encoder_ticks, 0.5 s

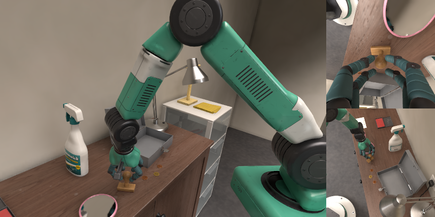R joints 19 44 113 -49 29 37, 462 -239 76, -8 -36 -93, 98 -21 0, 22, tips 18 -20 146, 18 18 145, -18 18 145, -18 -19 145. Torso joints 826. Camera 472 326 534, -18 -92 -34, -98 16 10
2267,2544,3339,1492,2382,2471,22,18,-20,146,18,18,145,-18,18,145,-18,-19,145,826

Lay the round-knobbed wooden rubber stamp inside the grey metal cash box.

2272,2557,3339,1471,2372,2491,16,18,-18,146,18,18,147,-18,18,147,-18,-18,147,826
